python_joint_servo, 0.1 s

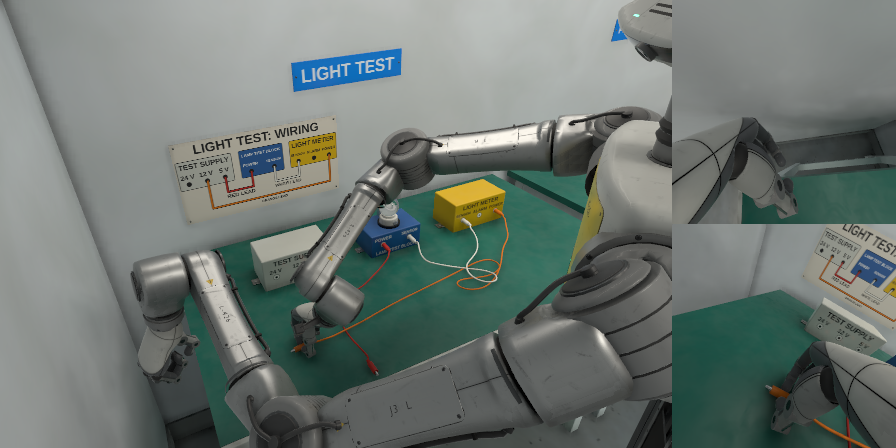R joints 81 15 -100 77 -133 75 -50, 615 44 3, 8 12 -99, 85 -53 0, 0, tips 18 40 122, 18 65 123, 7 47 80, -10 43 71. L joints 48 29 -27 75 39 -103 109, 745 257 109, -1 -54 -84, -19 -83 53, 9, tips 17 -33 122, 18 -69 124, 7 -47 80, -11 -43 71. Torso joints 772. Base. Camera 173 632 777, 43 -74 -52, -88 -48 -4
right.servo_j([1.409, 0.254, -1.745, 1.342, -2.319, 1.302, -0.872])
right.gripper.move(0.000)
right.move_thumb(0.018, 0.040, 0.122)
right.move_index(0.018, 0.065, 0.123)
right.move_middle(0.007, 0.047, 0.080)
right.move_ring(-0.010, 0.043, 0.071)
left.servo_j([0.831, 0.500, -0.472, 1.316, 0.689, -1.790, 1.904])
left.gripper.move(0.009)
left.move_thumb(0.017, -0.033, 0.122)
left.move_index(0.018, -0.069, 0.124)
left.move_middle(0.007, -0.047, 0.080)
left.move_ring(-0.011, -0.043, 0.071)
torso.move(0.772)
base.move(0.000, 0.000, 0.000)

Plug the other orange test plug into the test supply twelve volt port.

right.servo_j([1.406, 0.253, -1.745, 1.341, -2.319, 1.300, -0.873])
right.move_thumb(0.020, 0.060, 0.113)
right.move_index(0.023, 0.044, 0.112)
right.move_middle(0.007, 0.047, 0.076)
right.move_ring(-0.010, 0.043, 0.068)
left.move_thumb(0.017, -0.033, 0.123)
